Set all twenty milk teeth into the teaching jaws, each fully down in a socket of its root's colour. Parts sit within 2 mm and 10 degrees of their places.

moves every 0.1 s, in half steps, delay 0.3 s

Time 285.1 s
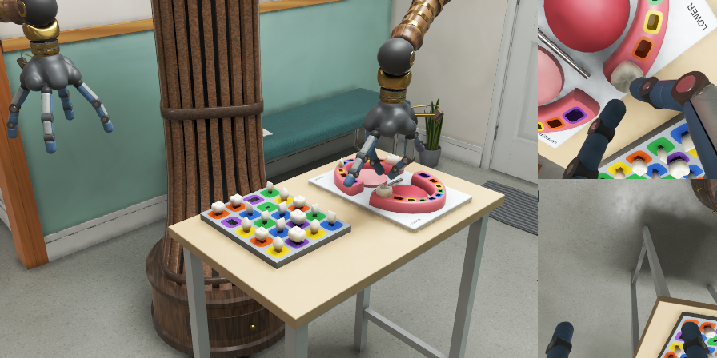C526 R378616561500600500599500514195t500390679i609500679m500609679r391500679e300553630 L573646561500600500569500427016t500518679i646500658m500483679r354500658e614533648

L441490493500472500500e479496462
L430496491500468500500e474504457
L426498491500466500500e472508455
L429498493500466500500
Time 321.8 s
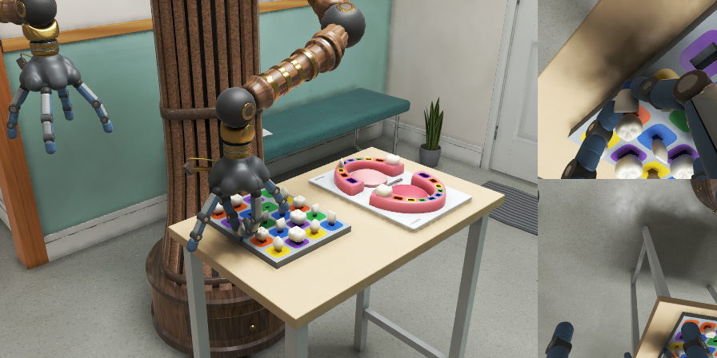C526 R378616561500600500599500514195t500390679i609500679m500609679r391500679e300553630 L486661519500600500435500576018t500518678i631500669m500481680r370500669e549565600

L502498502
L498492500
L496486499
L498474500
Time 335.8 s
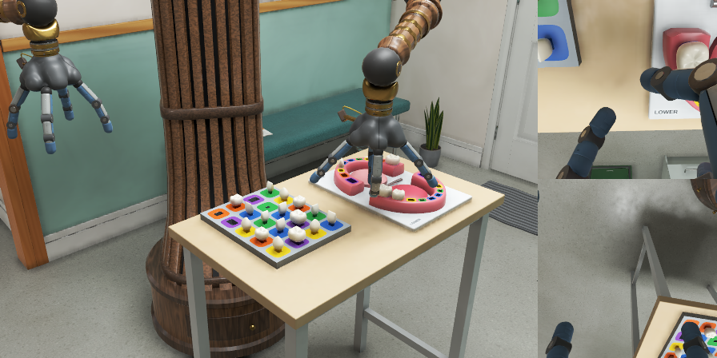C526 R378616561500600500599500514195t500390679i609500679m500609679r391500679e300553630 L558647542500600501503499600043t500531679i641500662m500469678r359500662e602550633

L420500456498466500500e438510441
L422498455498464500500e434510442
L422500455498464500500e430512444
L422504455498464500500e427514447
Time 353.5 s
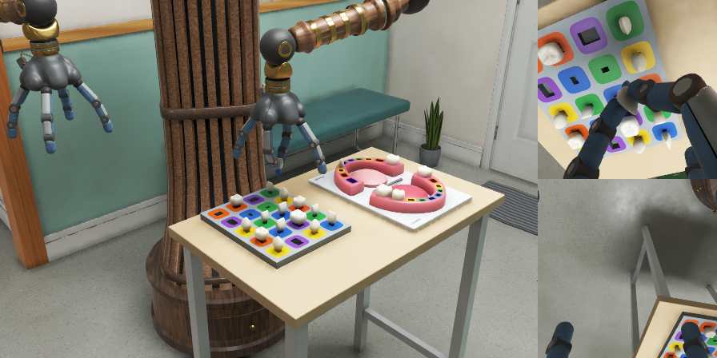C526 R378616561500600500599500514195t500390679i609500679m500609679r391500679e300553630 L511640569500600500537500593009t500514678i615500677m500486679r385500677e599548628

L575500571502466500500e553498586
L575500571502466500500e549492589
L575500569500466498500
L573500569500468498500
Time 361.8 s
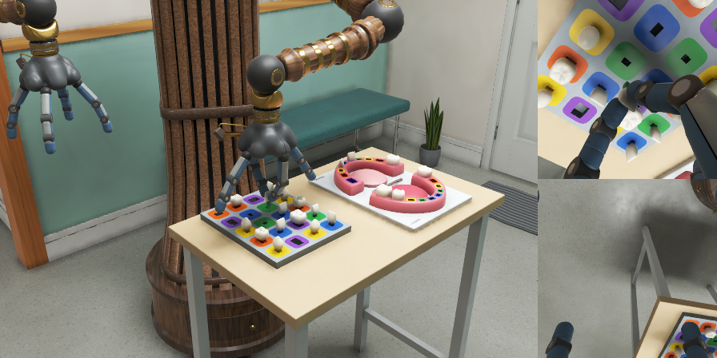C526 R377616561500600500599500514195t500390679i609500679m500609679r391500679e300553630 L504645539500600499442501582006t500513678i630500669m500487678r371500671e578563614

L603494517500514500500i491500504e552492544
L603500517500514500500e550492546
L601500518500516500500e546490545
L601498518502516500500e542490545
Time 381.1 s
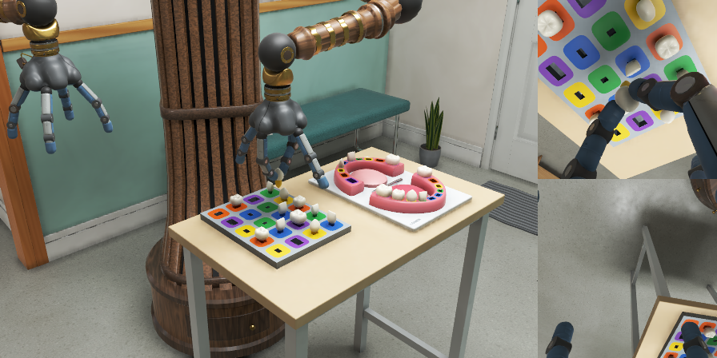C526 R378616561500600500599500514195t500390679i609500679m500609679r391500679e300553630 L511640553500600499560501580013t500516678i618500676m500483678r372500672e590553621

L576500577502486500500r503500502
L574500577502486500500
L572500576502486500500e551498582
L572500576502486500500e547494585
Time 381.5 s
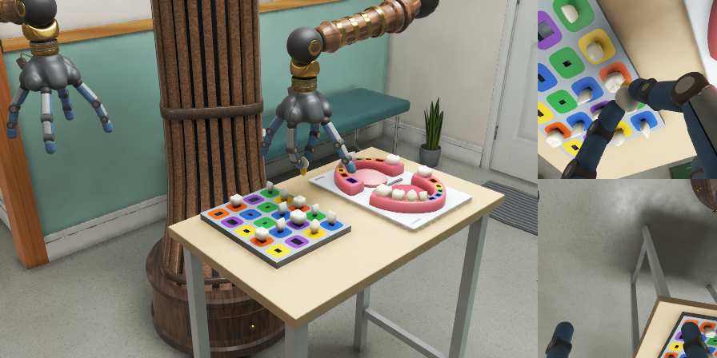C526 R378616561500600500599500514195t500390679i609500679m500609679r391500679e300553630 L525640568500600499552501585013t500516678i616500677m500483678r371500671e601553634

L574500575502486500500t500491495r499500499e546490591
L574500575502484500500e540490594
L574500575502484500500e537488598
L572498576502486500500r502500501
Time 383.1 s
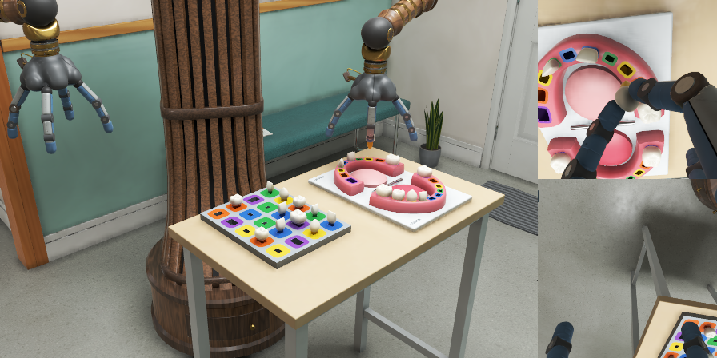C526 R378616561500600500599500514195t500390679i609500679m500609679r391500679e300553630 L573644617500600500519500598013t500516678i616500677m500483678r383500677e625548704

hold
L498498500
hold
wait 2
L498514502
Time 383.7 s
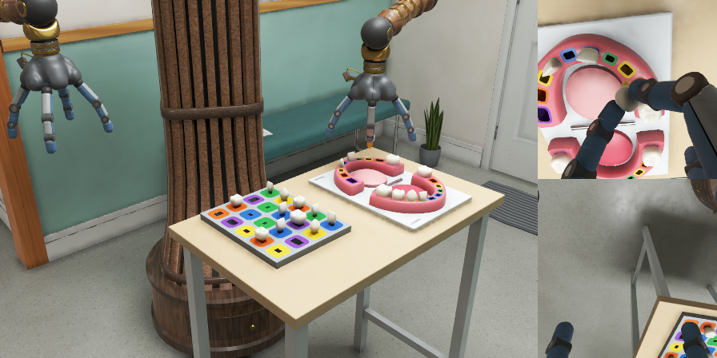C526 R378616561500600500599500514195t500390679i609500679m500609679r391500679e300553630 L573644617500600500519500598013t500516678i616500677m500483678r384500677e625548704

L498528502
L500532502
L500530500
L498528502
L498524502
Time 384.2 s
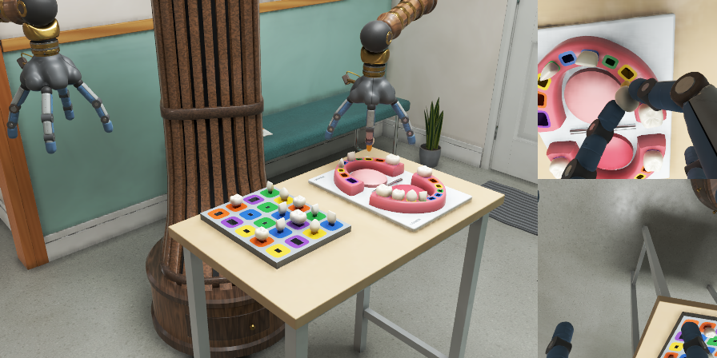C526 R378616561500600500599500514195t500390679i609500679m500609679r391500679e300553630 L572647617500600500519500598013t500516678i616500677m500483678r384500677e624550704

L500524502
L500524502
L498526502
L498524502
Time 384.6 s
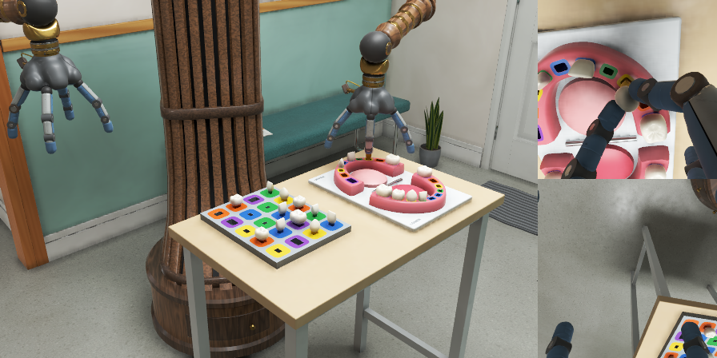C526 R378616561500600500599500514195t500390679i609500679m500609679r391500679e300553630 L572654617500600500519500598013t500516678i616500677m500483678r384500677e623555703

L500516502
hold
hold
L500504500t500496498m500506497
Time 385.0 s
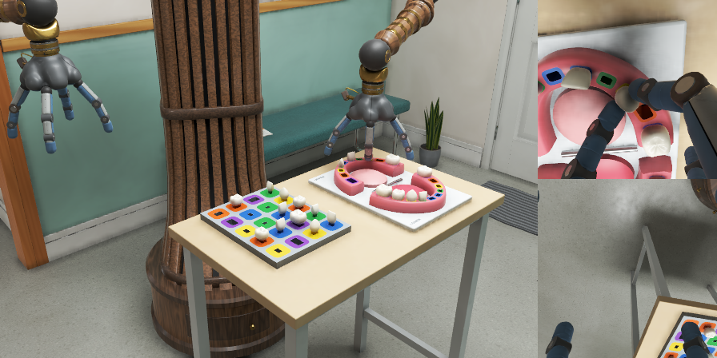C526 R378616561500600500599500514195t500390679i609500679m500609679r391500679e300553630 L572658617500600500519500598013t500516678i616500677m500483677r384500677e623557703

L500500500t500500501m500501500
L500494502t500501500m500499500
L498484500498498502500t500501499m500498500
L491466495498492500500t500502499m500498499
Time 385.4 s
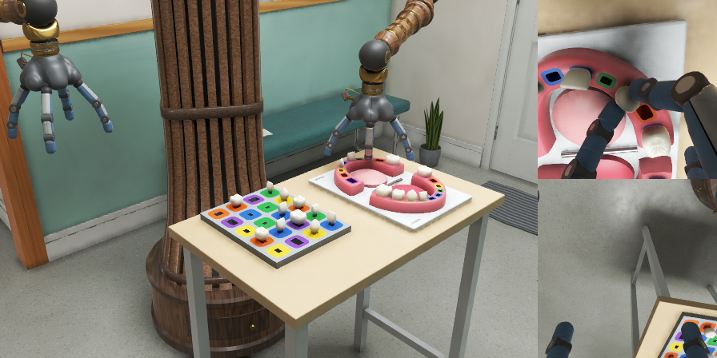C526 R378616561500600500599500514195t500390679i609500679m500609679r391500679e300553630 L572658617500600500519500598014t500516678i616500677m500483677r384500677e623558703

L478452489500488500500t500503500m500497500e503486475
L448458472500484500500t500506501i512500494m500495501r487500493e499500444
L422470453500480500500t500506500i519500489m500495501r483500491
L409484447502478500500t500504500i523500486m500496501r481500489
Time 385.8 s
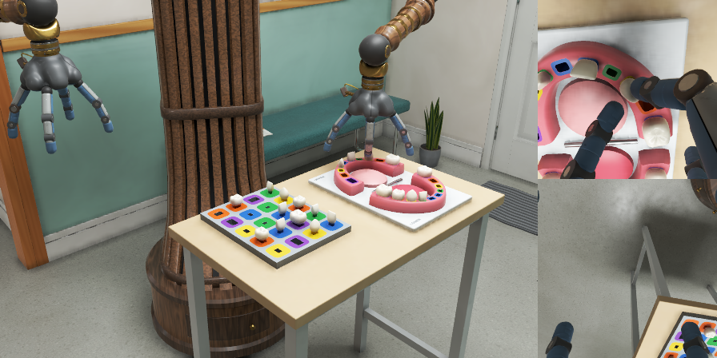C526 R378616561500600500599500514195t500390679i609500679m500609679r391500679e300553630 L571653616500600499515501599018t500518678i616500677m500481677r384500677e623556703

L408494445500476500500t500502500i516500489r484500489
L409498447498478500500i511500491r488500491
L409498447500478500500i505500495r491500492e461540398
L409498447500478500500i503500497r494500495e455536397
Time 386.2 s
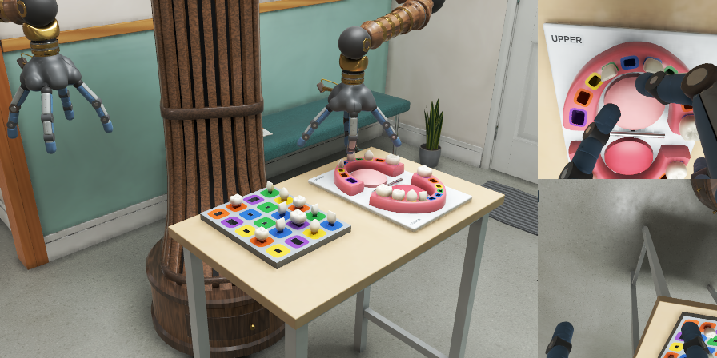C526 R378616561500600500599500514195t500390679i609500679m500609679r391500679e300553630 L554648606500600500499500600029t500525678i637500665m500476678r366500668e621560687

L409498447498478500500i506500494r497500497e448536404
L409500447498478500500i507500494m500499500r495500496e442536409
L409500447498478500500r497500497e438532409
L409498447498478500500e435528413
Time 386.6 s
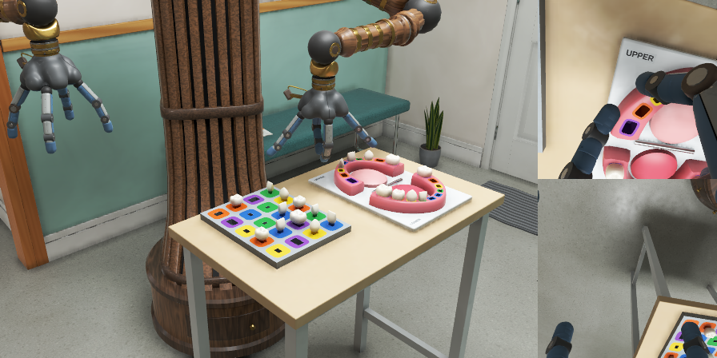C526 R378616561500600500599500514195t500390679i609500679m500609679r391500679e300553630 L532648592500600500479500598030t500525679i639500664m500476678r357500660e610572660

L408498445498480502500e431524418
L411500447498480502500e426522421
L411500447498478500500e424518425
L411500447498478500500e421514429
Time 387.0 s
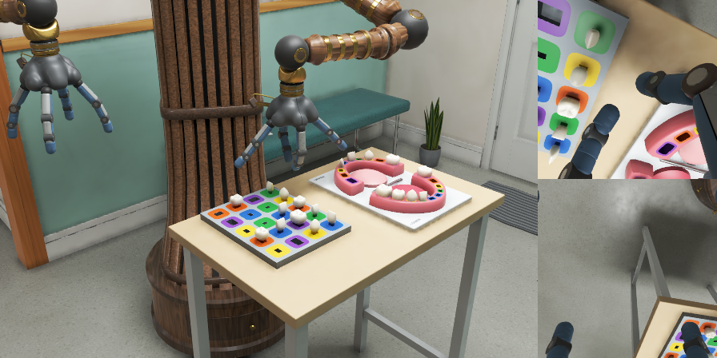C526 R378616561500600500599500514195t500390679i609500679m500609679r391500679e300553630 L514648581500600501465500594031t500525679i645500659m500475678r354500658e599577645

L413502448498478500500e419512436
L422508453496478500500e425512447
L434516460496480500500e434512460
L456520473498482502500e455514477
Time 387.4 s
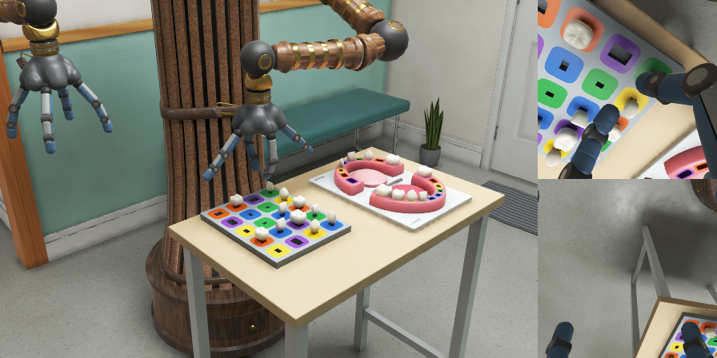C526 R378616561500600500599500514195t500390679i609500679m500609679r391500679e300553630 L493648568500600501449499586031t500525679i645500658m500475678r354500657e582580628

L478522487498486502500e473514491
L495514495496492500500
hold
hold
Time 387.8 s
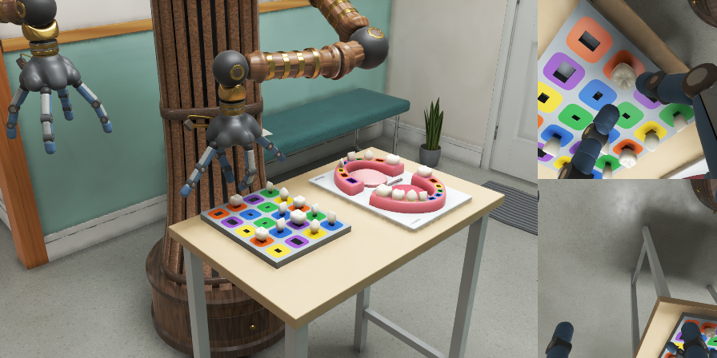C526 R377616561500600500599500514195t500390679i609500679m500609679r391500679e300553630 L480652560500600501437499577031t500525679i645500658m500475678r354500657e568583618

hold
hold
hold
hold
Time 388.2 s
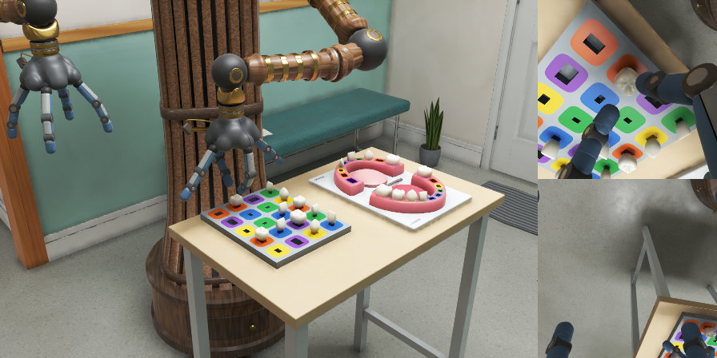C526 R378616561500600500599500514195t500390679i609500679m500609679r391500679e300553630 L480653560500600500435501576031t500525679i645500658m500475678r354500657e566584618

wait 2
L504518503
L504538503
L504538503500500502500
L502526502
L502514502500500500500
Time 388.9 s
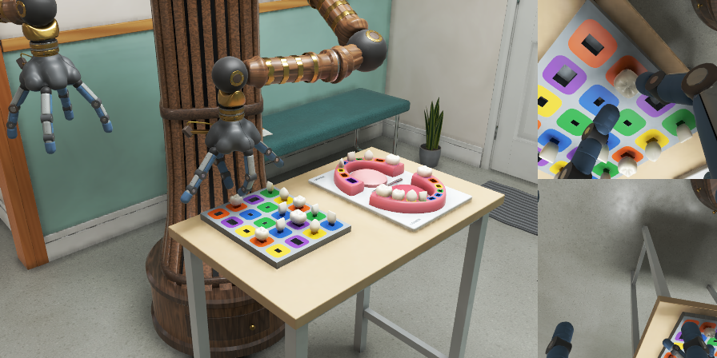C526 R378616561500600500599500514195t500390679i609500679m500609679r391500679e300553630 L480658560500600500435500576031t500525679i645500658m500475678r354500657e566586619

hold
hold
hold
L500500502t500495500m500504500
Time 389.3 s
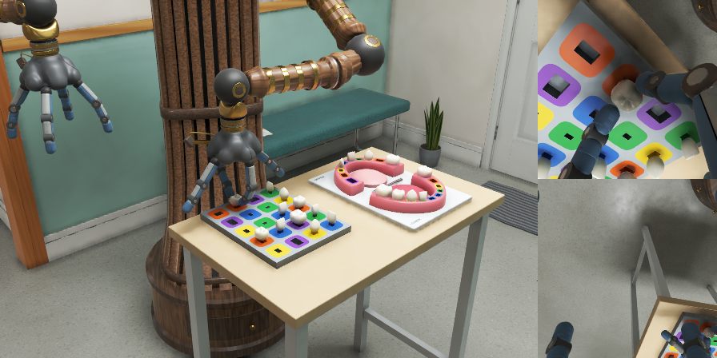C526 R378616561500600500599500514195t500390679i609500679m500609679r391500679e300553630 L481661560500600500435500576031t500525679i645500658m500475678r354500657e566588621

L500502502
Lt500495500m500504500
Lt500495500m500505500
Lt500498498m500504498r501500501
L502498502t500493496i498500502m500511494r506500505
L502490502t500488493i494500505m500519489r507500506
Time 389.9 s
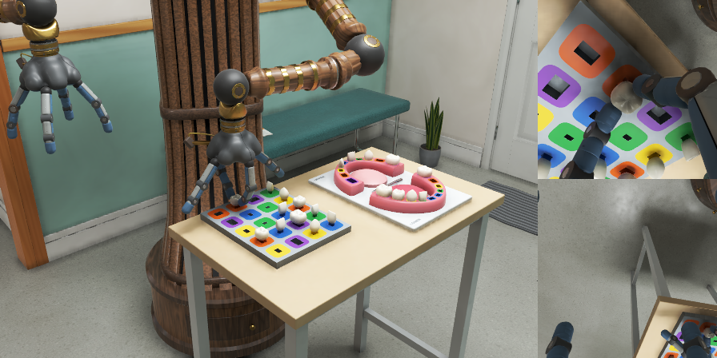C526 R378616561500600500599500514195t500390679i609500679m500609679r391500679e300553630 L480662560500600500435500576023t500521679i645500658m500478679r354500657e565588621

L502478502t500487493i490500508m500519489r508500506e503486492
L502456504500508500500t500486492i491500507r508500506e506474485
L507438505500516500500i492500506r508500506e512468484
L526426515500520500500t500487493i492500505r508500505e532464496
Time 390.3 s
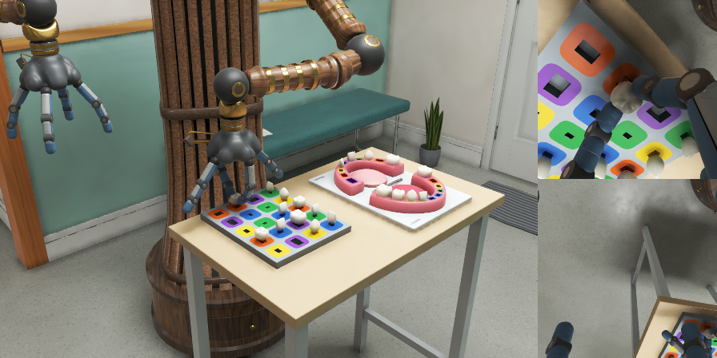C526 R378616561500600500599500514195t500390679i609500679m500609679r391500679e300553630 L480660560500600500435500576020t500519678i641500662m500480678r359500662e566588620

L550426528500524500500i492500505r508500505e552464512
L574444541500526500500i492500505r508500505e568470532
L589468549502526500500i492500505r508500505e577478549
L595486553502526500500i493500504r509500505e578484561
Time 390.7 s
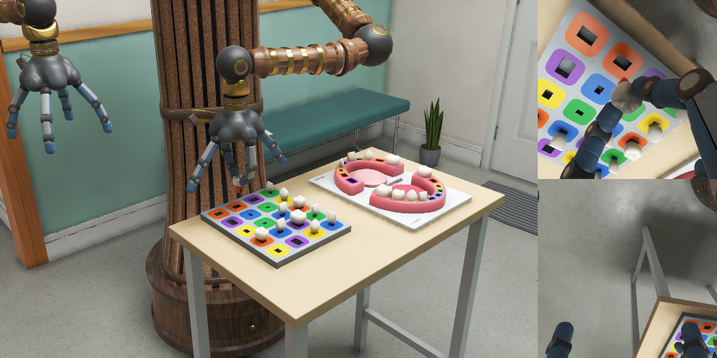C526 R377616561500600500599500514195t500390679i609500679m500609679r391500679e300553630 L486645563500600499447501585020t500519678i629500670m500480678r370500669e574579620

L595496553502528500500i496500502r508500504e575486567
L595498553502528500500e572484572
L596500554502526500500i498500501r504500502e570480576
L598500554502526500500e564478579
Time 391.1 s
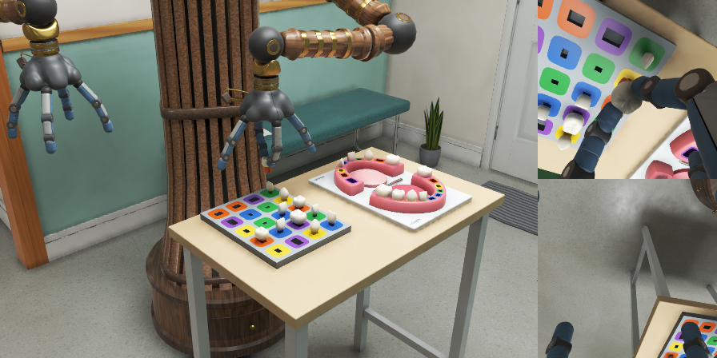C526 R378616561500600500599500514195t500390679i609500679m500609679r391500679e300553630 L506640573500600499466501594020t500519678i621500675m500480678r380500675e592575634

L597500552502526500500e561474581
L595500553502526500500e555470582
L593500553502526500500e551468584
L593498553502526500500e545466585
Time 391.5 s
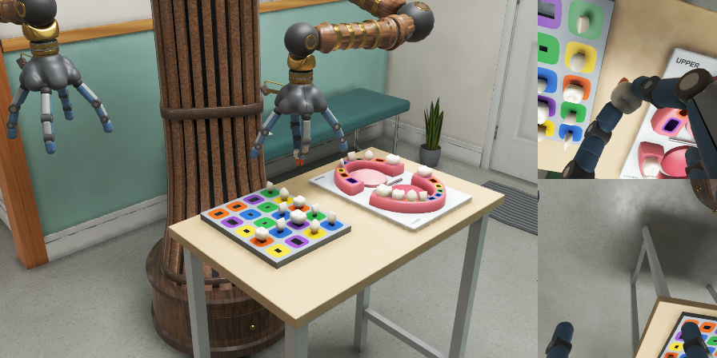C526 R378616561500600500599500514195t500390679i609500679m500609679r391500679e300553630 L524640584499600499484501599020t500519678i620500676m500480678r384500677e603572648

L595498553502526498500e541464588
L595500553500526498500e536464590
L593500551500526500500e532462593
L593500553502524500500e525460588
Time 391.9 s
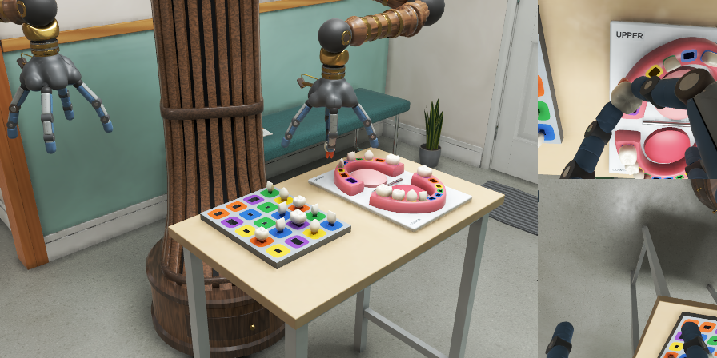C526 R378616561500600500599500514195t500390679i609500679m500609679r391500679e300553630 L548640597500600500507500600020t500519678i619500676m500480678r384500677e618563674

L591500551502524500500e519462584
L582504546500526500500e511466575
L571506539500526498500e508470562
L552510530500522498500e503482538
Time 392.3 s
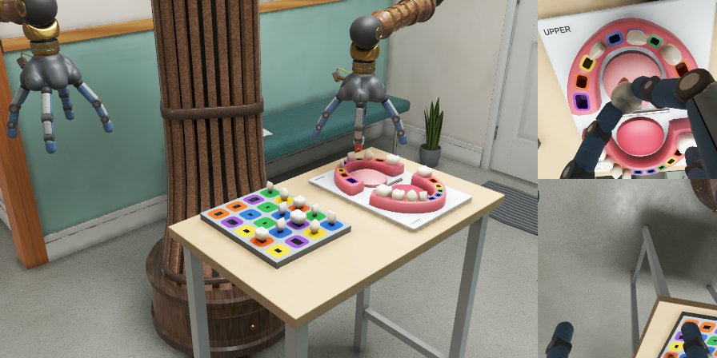C526 R378616561500600500599500514195t500390679i609500679m500609679r391500679e300553630 L568641608499600500527500596020t500519678i619500676m500480678r384500677e623555695

L531514518500518500500e503488522
L513510508e500496504
L504502503500502498500e500500496
hold
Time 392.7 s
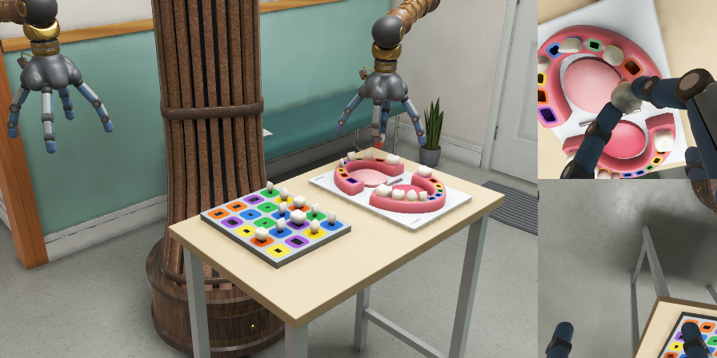C526 R378616561500600500599500514195t500390679i609500679m500609679r391500679e300553630 L579643614499600500542501591020t500519678i619500676m500480678r384500677e624550705

hold
hold
L498498502
L496498502
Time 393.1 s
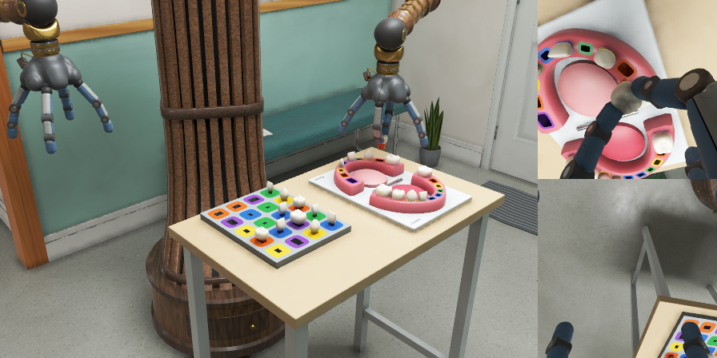C526 R378616561500600500599500514195t500390679i609500679m500609679r391500679e300553630 L581644615500600500544500590020t500519678i619500676m500480678r384500677e624550707

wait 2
L498498500
hold
L498498502
L498504502
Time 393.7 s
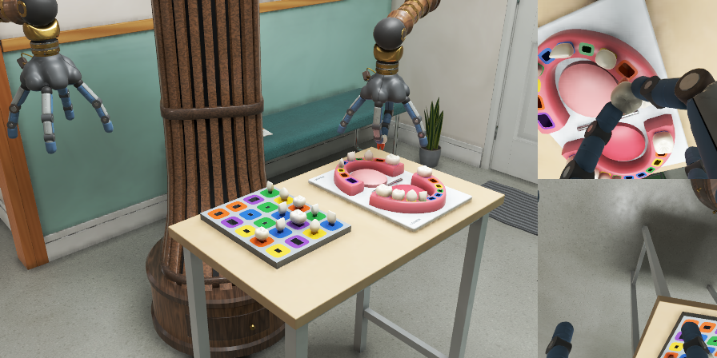C526 R378616561500600500599500514195t500390679i609500679m500609679r391500679e300553630 L580644615500600500544500590020t500519678i619500676m500480678r384500677e624550707

L500516500500502500500
L500526500
L500532502
L498530502
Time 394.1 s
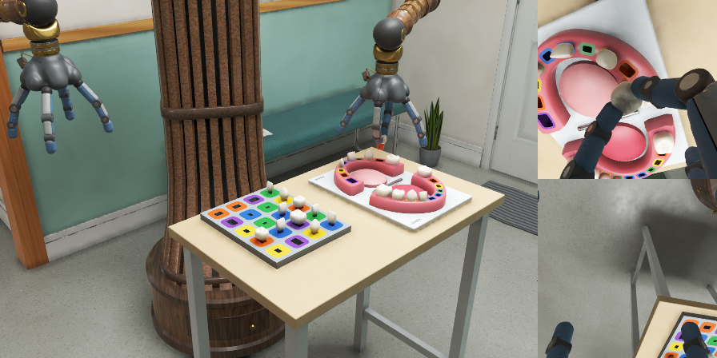C526 R378616561500600500599500514195t500390679i609500679m500609679r391500679e300553630 L580644615500600500544500590020t500519678i619500676m500480678r384500677e624550707

L498526502
L498524502
L500524500
L498526502
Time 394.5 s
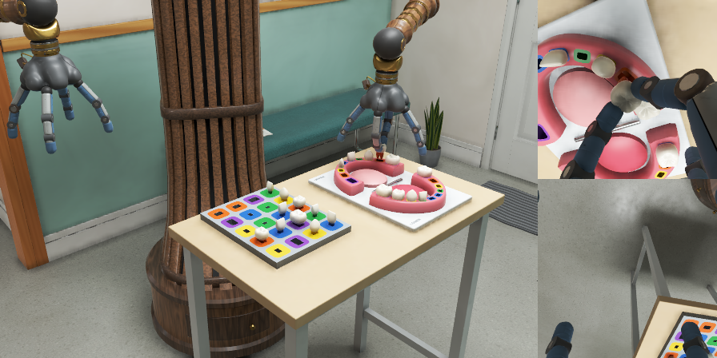C526 R378616561500600500599500514195t500390679i609500679m500609679r391500679e300553630 L580652615500600500545500590018t500518678i619500676m500481678r384500677e623555706

L498528502
L498522500
L498514500
L498512502
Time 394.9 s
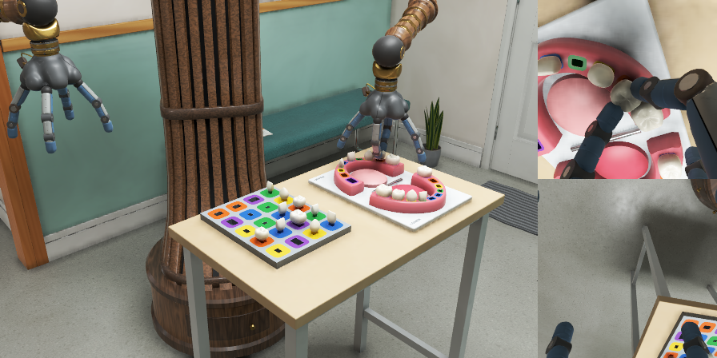C526 R378616561500600500599500514195t500390679i609500679m500609679r391500679e300553630 L580657615500600500545500590018t500518678i619500676m500481677r384500677e622558706

hold
hold
L498508502t500494497m500509496
L498504502t500499500m500501500
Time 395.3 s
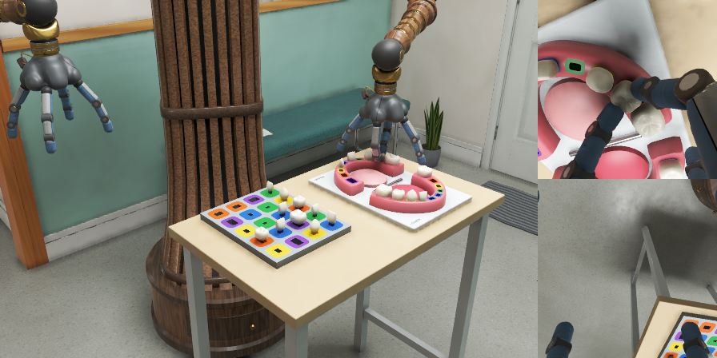C526 R378616561500600500599500514195t500390679i609500679m500609679r391500679e300553630 L580658615500600500545500590018t500518677i619500676m500481677r384500677e622558705

L498494502t500501500m500499500
L498482502t500502500m500498500
L498468502
L498458502
L498472502t500503500i513500492m500498500r485500492e505478491
L500490500t500504501i519500488m500498501r483500491e503488490
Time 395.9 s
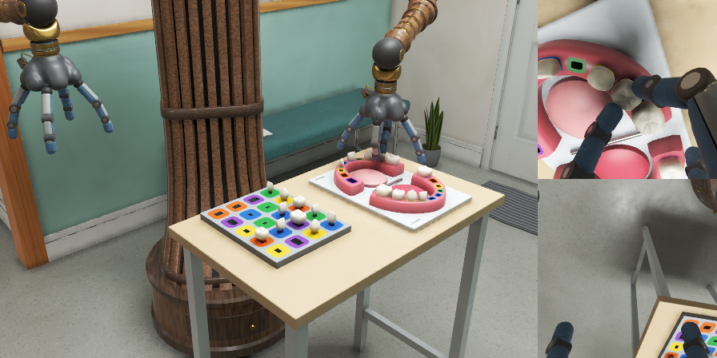C526 R378616561500600500599500514195t500390679i609500679m500609679r391500679e300553630 L580656614500600500545500590021t500520678i619500676m499479678r384500677e623557706

Li520500486m500498501r480500487e501498494
Li515500489m501498501r485500489
Li509500493r487500490
Li505500496
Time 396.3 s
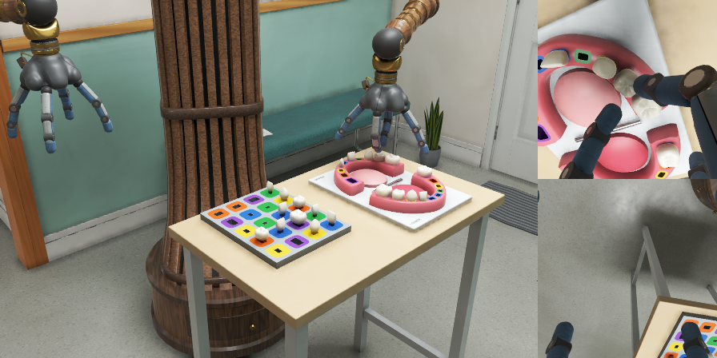C526 R378616561500600500599500514195t500390679i609500679m500609679r391500679e300553630 L580650614500600500545500590027t500523678i633500668m499477678r370500670e624553706

L490492499500502500500t500495500i502500498m500504500r495500496
L475484493500506500500
L455480481500508500500m500504500
L434484470500510500500t500498499m500503499
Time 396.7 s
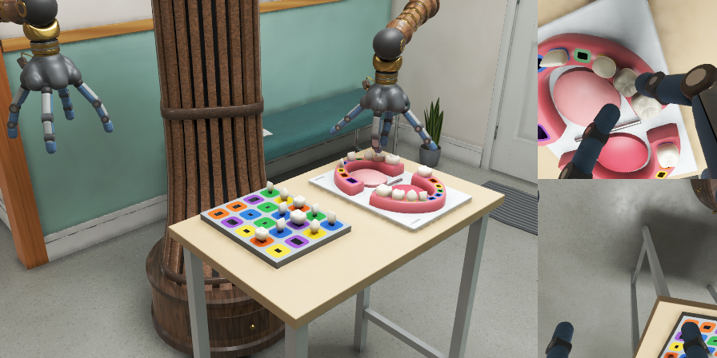C526 R378616561500600500599500514195t500390679i609500679m500609679r391500679e300553630 L580650614500600500545500590029t500524679i645500659m500476678r356500659e624553706

L419490464500510500500t500494497i500500499m500509496r503500502
L415496462500510500500t500499500i503500497m500501500r501500500
L413498465500512500500t500496498i502500498m500506497r502500502
L415498464500512500500t500493496i499500501m500511494r506500505e480516408
